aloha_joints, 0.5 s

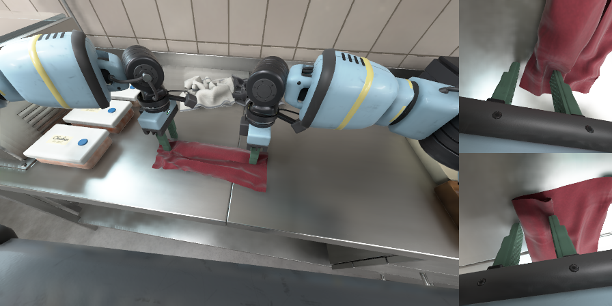R joints 119 18 -91 94 93 -89 -10, 488 -33 17, -5 1 -100, -100 6 5, 37. L joints 130 42 -105 101 -81 82 -38, 513 216 18, -5 0 -100, -100 7 5, 43. Torso joints 378. Base. Head 6 53. Camera 199 7 392, 60 6 -79, 10 -100 0
[2.271, 0.737, -1.838, 1.759, -1.414, 1.437, -0.655, 0.39, 2.082, 0.314, -1.584, 1.637, 1.627, -1.559, -0.182, 0.34, 0.378, 0.000, 0.000, 0.000, 0.098, 0.918]

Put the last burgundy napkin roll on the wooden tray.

[2.260, 0.735, -1.841, 1.755, -1.423, 1.428, -0.663, 0.39, 2.074, 0.313, -1.589, 1.636, 1.619, -1.553, -0.184, 0.34, 0.378, 0.000, 0.000, 0.000, 0.096, 0.918]
